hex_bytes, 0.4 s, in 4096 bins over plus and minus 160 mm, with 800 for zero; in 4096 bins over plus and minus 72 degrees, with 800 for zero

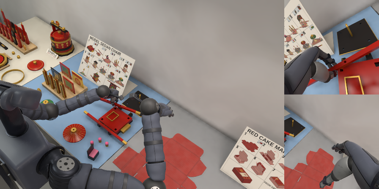R 128 981 759, 0 100 0, 64 0 77, 96, tips 15 -12 123, 21 106 124, 4 106 125, -13 107 122, -28 104 102. L -106 1262 1100, -1 100 0, -35 -1 -94, 9, tips 15 -32 125, 24 -56 126, 6 -57 125, -10 -43 56, -22 -41 51. Camera 1353, 4 73 68, 100 -6 0

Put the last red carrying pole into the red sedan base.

800800800800800800000800800800800800800800800800800800800800800800AD974B8378057F699FFFF800800800800800800800800800800800800800800800
